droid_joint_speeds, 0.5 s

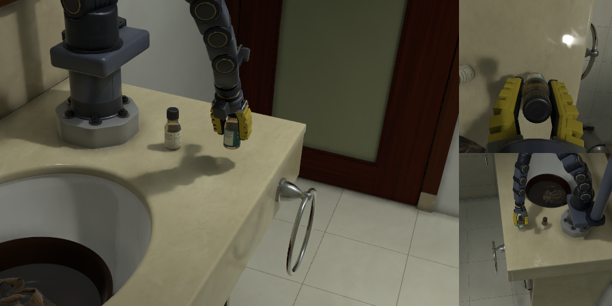R joints 12 14 23 34 116 -7 -65, 290 0 74, 0 34 -94, 100 -2 -1, 28. Camera 634 -952 618, -29 81 -51, 93 37 5

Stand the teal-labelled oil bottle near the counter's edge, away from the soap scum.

[-0.53, 0.06, 0.08, -0.08, 0.05, 0.02, 0.15, 0.79]
